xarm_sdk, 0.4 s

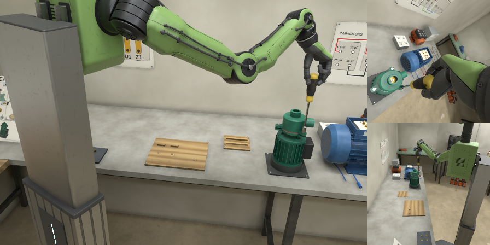R 609 -495 385, -24 -14 -96, 80 -58 -12, 27, tips 15 22 125, 24 69 125, 6 60 126, -10 40 66. Base. Camera -530 -760 767, 72 52 -46, 60 -80 2
arm.set_servo_cartesian([608.6, -495.5, 384.8, -173.1, 14.6, 55.7])
arm.set_gripper_position(241)
arm.move_thumb(15.3, 22.5, 124.5)
arm.move_index(23.8, 69.1, 125.1)
arm.move_middle(6.5, 60.2, 125.6)
arm.move_ring(-9.9, 40.2, 65.6)
base.move(0.0, 0.0, 0.0)

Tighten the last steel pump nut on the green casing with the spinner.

arm.set_servo_cartesian([606.7, -497.1, 385.1, -173.8, -5.8, 14.2])
arm.set_gripper_position(0)
arm.move_thumb(17.3, 44.8, 118.2)
arm.move_index(22.5, 57.5, 122.0)
arm.move_middle(5.5, 52.6, 121.0)
arm.move_ring(-9.9, 40.2, 61.4)
